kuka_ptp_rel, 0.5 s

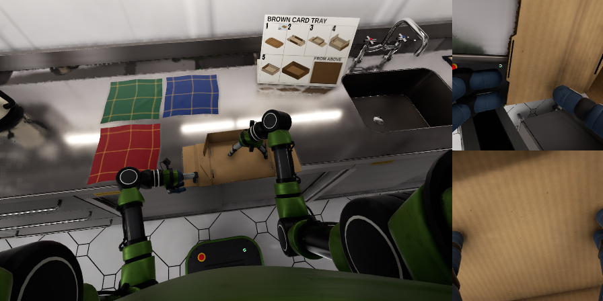R joints 1 2 108 40 -100 110, 481 -160 17, 0 0 -100, -17 -99 0, 126, tips 0 -75 146, 12 74 146, -12 74 147. L joints 8 -13 109 71 -94 94, 390 90 -5, 5 -51 -86, 9 -86 51, 44, tips 0 31 130, 12 -30 131, -12 -30 131. Torso joints 685. Base. Camera 96 -9 773, 48 -7 -87, -15 -99 0

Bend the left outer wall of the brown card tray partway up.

R: GRIP(117.4)
L: PTP_REL {A1 -2.13, A2 -0.19, A3 1.47, A4 -0.43, A5 1.54, A6 1.86}
L: GRIP(44.4)
